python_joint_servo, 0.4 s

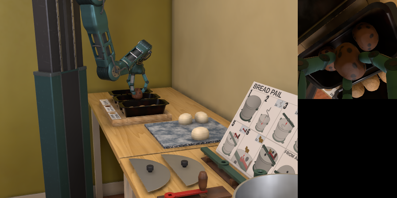R joints -82 9 107 40 -104 114, 58 355 117, 1 -1 -100, 96 -29 1, 49, tips 0 -33 152, 28 16 152, -29 17 152. Torso joints 745. Base. Camera 1064 -1164 529, -51 83 -24, 86 52 -1
arm.servo_j([-1.438, 0.155, 1.859, 0.705, -1.817, 1.981])
arm.gripper.move(0.049)
arm.move_thumb(0.000, -0.033, 0.152)
arm.move_index(0.028, 0.016, 0.152)
arm.move_middle(-0.029, 0.017, 0.152)
torso.move(0.745)
base.move(0.000, 0.000, 0.000)

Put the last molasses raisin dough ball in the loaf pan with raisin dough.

arm.servo_j([-1.444, 0.124, 1.720, 0.694, -1.677, 1.874])
arm.gripper.move(0.034)
arm.move_thumb(0.000, -0.031, 0.152)
arm.move_index(0.025, 0.015, 0.151)
arm.move_middle(-0.027, 0.015, 0.152)
